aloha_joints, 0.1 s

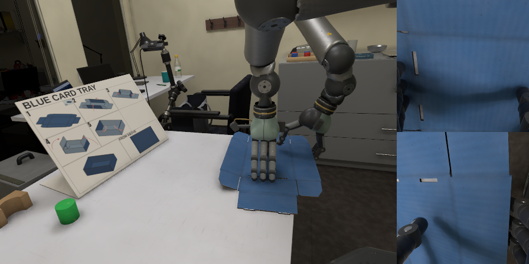R joints 95 0 -132 127 -66 -44 29, 380 -50 751, 45 5 -89, -89 -12 -45, 86, tips 0 -53 145, 23 51 147, 0 51 147, -23 51 147. L joints 88 21 -111 103 -69 -6 -92, 457 78 757, -1 0 -100, 12 -99 0, 126, tips 0 76 145, 23 -75 146, 0 -75 146, -23 -75 146. Torso joints 681. Base. Camera 344 723 1127, 41 -83 -37, -91 -41 -9
[1.531, 0.370, -1.935, 1.791, -1.212, -0.112, -1.612, 1.00, 0.000, 0.076, 0.145, 0.023, -0.075, 0.146, 0.000, -0.075, 0.146, -0.023, -0.075, 0.146, 1.651, 0.007, -2.297, 2.224, -1.155, -0.770, 0.500, 0.68, 0.000, -0.053, 0.145, 0.023, 0.051, 0.147, 0.000, 0.051, 0.147, -0.023, 0.051, 0.147, 0.681, 0.000, 0.000, 0.000]

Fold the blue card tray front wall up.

[1.522, 0.367, -1.942, 1.781, -1.203, -0.118, -1.619, 1.00, 0.000, 0.075, 0.145, 0.023, -0.073, 0.147, 0.000, -0.073, 0.147, -0.023, -0.072, 0.147, 1.700, 0.080, -2.267, 2.248, -1.106, -0.699, 0.396, 0.68, 0.000, -0.053, 0.145, 0.023, 0.051, 0.147, 0.000, 0.051, 0.147, -0.023, 0.051, 0.147, 0.680, 0.000, 0.000, -0.001]
